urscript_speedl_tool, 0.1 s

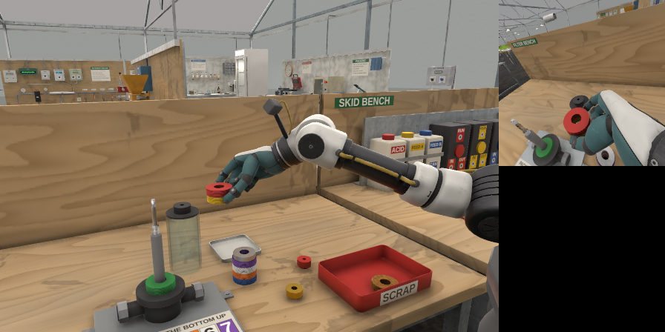R -58 224 667, -65 68 -35, -47 0 88, 29, tips 15 17 124, 15 78 126, 6 45 63, -10 42 56, -22 42 51. Base. Camera 413, 0 24 97, 100 1 0

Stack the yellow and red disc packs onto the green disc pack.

speedl(in_tool([0.218, -0.046, 0.070, 0.04, -0.01, -0.03]), a=5)
rq_move(218)
set_thumb([0.000, 0.000, 0.000])
set_index([0.000, 0.000, 0.000])
set_middle([0.000, 0.000, 0.000])
set_ring([0.000, 0.000, 0.000])
set_little([0.000, 0.000, 0.000])
set_base([0.000, 0.000, 0.00])
